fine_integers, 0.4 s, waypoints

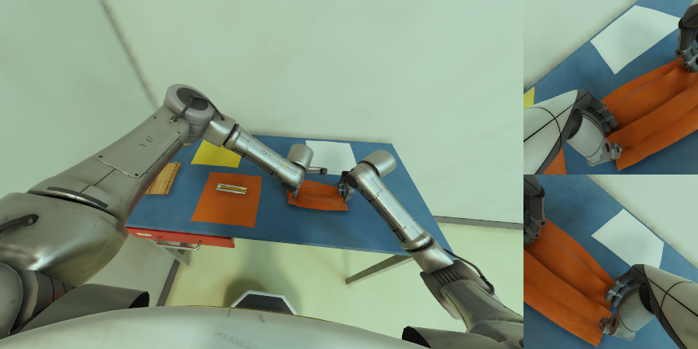R 571 -296 164, -34 -1 -94, 94 1 -34, 29, tips 15 28 134, 25 73 135, 7 73 135, -11 74 131. L 570 -88 167, -34 -1 -94, -94 -1 34, 29, tips 15 -28 134, 25 -73 135, 7 -73 136, -11 -74 132. Base. Head 6 50. Camera 133 6 793, 64 7 -77, 11 -99 0
57101,-29615,16391,-20301,-20454,3615,2906,1486,2803,13405,2493,7325,13519,657,7332,13532,-1128,7394,13107,57037,-8795,16711,20419,-20135,-3531,2879,1486,-2812,13424,2480,-7318,13543,674,-7305,13561,-1137,-7398,13155,0,0,0,1055,8737

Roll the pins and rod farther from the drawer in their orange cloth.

57286,-29171,19088,-20339,-20492,3548,3391,1486,2603,13405,2494,7600,13519,657,7608,13532,-1129,7670,13108,57601,-8053,19639,19913,-21155,-3418,3331,1492,-2649,13426,2479,-7468,13543,675,-7544,13561,-1137,-7620,13156,20,13,4,1072,8739
